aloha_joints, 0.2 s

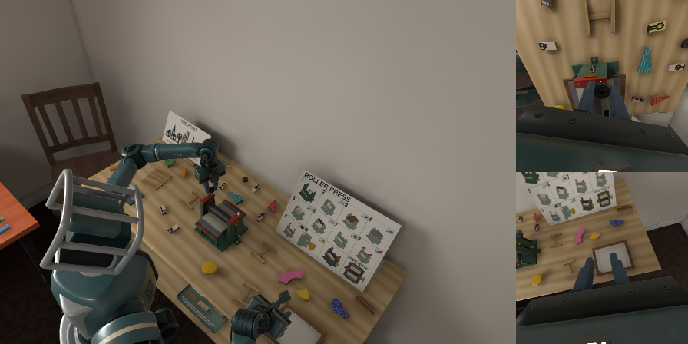R joints 90 80 -67 128 -96 69 30, 452 -274 271, 65 25 -72, 36 -93 -1, 30. L joints 86 60 -72 97 -90 105 132, 467 331 179, 0 -1 -100, 100 10 0, 26. Torso joints 360. Base. Camera 125 -671 1298, 35 63 -69, 90 -44 5
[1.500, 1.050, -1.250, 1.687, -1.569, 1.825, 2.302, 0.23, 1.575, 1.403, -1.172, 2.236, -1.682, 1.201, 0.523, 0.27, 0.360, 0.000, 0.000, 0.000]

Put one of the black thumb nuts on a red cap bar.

[1.490, 1.063, -1.248, 1.698, -1.569, 1.810, 2.301, 0.00, 1.574, 1.403, -1.172, 2.235, -1.682, 1.201, 0.522, 0.27, 0.360, 0.000, 0.000, 0.000]
